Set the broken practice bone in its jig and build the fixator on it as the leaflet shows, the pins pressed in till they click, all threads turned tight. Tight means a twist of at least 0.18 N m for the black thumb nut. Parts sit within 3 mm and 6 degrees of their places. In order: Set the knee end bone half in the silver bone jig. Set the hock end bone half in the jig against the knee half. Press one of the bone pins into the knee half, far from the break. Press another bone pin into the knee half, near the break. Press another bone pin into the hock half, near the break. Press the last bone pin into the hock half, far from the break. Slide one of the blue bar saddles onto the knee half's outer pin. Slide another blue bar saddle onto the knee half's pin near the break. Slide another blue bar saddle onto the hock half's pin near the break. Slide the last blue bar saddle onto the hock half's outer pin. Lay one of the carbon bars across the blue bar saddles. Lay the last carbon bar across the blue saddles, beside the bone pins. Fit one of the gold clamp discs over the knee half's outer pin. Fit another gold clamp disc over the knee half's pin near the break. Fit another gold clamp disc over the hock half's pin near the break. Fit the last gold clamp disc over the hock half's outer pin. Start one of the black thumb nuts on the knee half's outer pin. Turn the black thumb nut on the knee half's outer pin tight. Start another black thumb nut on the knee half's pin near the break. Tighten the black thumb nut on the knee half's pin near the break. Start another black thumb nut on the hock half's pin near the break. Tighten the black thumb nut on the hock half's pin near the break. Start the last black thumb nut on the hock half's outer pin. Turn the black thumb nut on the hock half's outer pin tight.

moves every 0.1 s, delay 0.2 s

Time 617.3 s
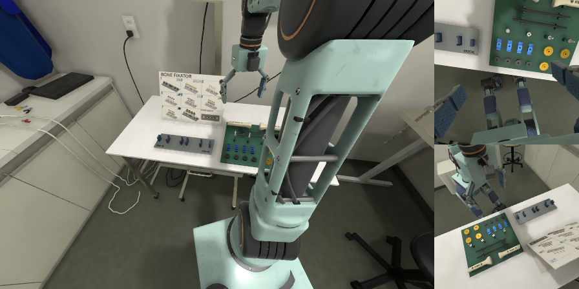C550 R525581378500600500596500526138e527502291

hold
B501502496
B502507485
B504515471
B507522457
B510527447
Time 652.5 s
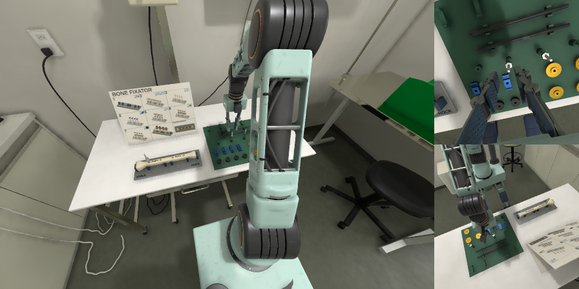C550 R522633394500600500597500525029e527517320

hold
hold
R500500500
R500502500
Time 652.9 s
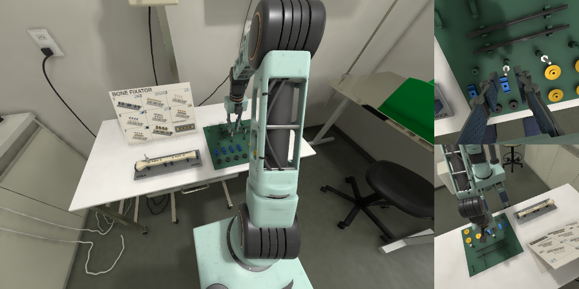C550 R522635394500600500597500525029e526517321

R499512499501499498500
R498523498502499497500
R498527499
R500524500
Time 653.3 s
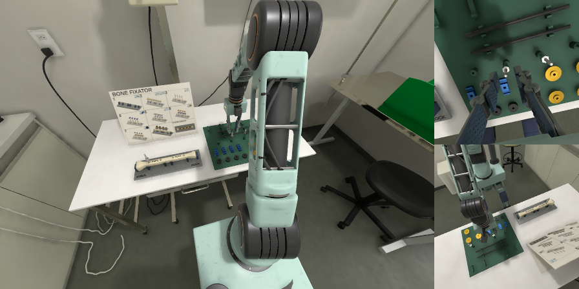C550 R522640394503600502596497526029e525518322

R501516500
R500509500
hold
R500501500
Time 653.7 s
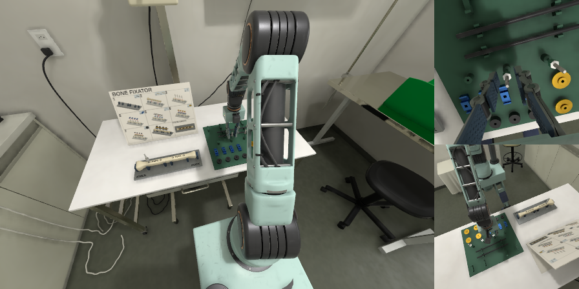C550 R522648394503600502596497526029e525521326

R500500500501500500471
hold
hold
hold
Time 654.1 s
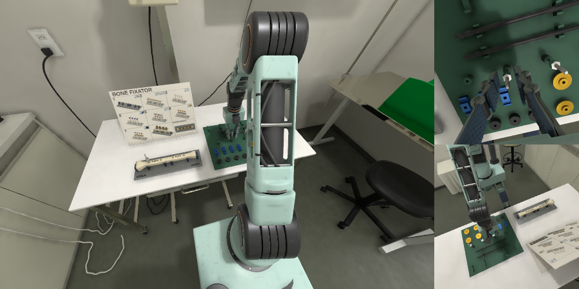C550 R522648394503600503596497526019e525521326

hold
hold
hold
hold
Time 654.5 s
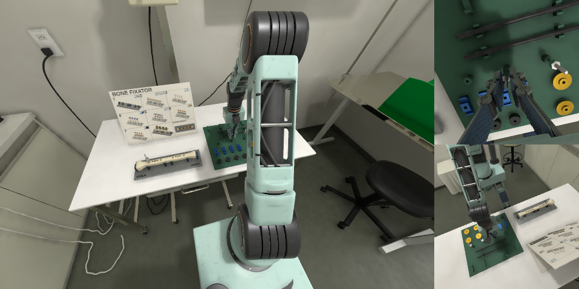C550 R522648394503600503596497526012e525521326

R500486500
R499470500
R494458497
R486456493
R472462488499500500500
